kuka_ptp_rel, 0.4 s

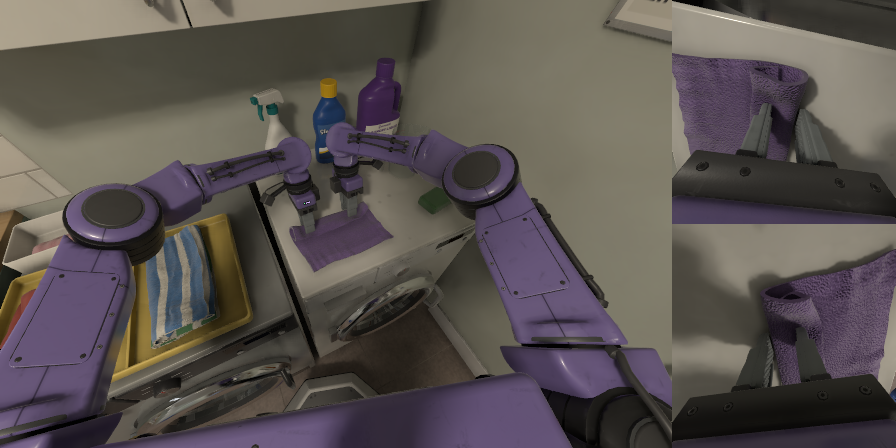R joints 104 7 49 52 -20 -98 -46, 598 -116 20, -19 -6 -98, -93 -30 20, 30. L joints 100 5 63 59 -28 -94 2, 556 12 19, -19 -6 -98, 93 31 -20, 31. Torso joints 706. Base. Head -8 52. Camera 124 -11 565, 61 -9 -79, -14 -99 0

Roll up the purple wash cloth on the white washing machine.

R: PTP_REL {A1 -1.46, A2 -1.60, A3 -0.09, A4 -3.77, A5 3.71, A6 -5.64, A7 0.93}
R: GRIP(18.9)
L: PTP_REL {A1 -1.11, A2 -0.57, A3 0.65, A4 -2.49, A5 3.87, A6 -3.24, A7 -0.22}
L: GRIP(18.8)
